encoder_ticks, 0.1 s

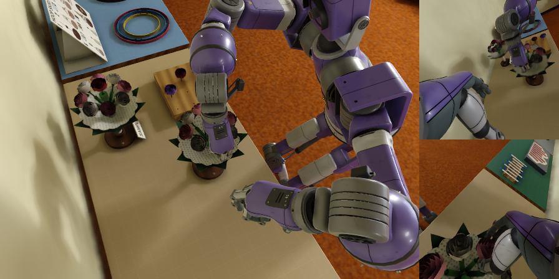R joints 137 -5 -95 76 -67 77 155, 432 150 250, 10 -41 -91, -22 88 -42, 37, tips 15 19 124, 24 72 125, 6 70 126, -10 43 56. L joints 100 81 -19 90 106 -108 -22, 395 436 423, 0 0 -100, -77 64 0, 80, tips 15 1 124, 24 -94 125, 6 -94 125, -10 -40 66. Torso joints 378. Base. Camera 531 625 984, -9 -55 -83, -99 15 0
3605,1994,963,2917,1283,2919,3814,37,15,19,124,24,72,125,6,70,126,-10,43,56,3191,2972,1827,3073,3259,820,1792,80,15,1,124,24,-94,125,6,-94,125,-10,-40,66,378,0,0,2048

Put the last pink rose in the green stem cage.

3602,2000,958,2922,1279,2919,3813,23,16,39,120,22,60,123,6,59,122,-10,43,56,3193,2970,1826,3074,3258,819,1794,80,15,1,124,23,-94,126,6,-94,125,-10,-40,66,377,0,0,2048
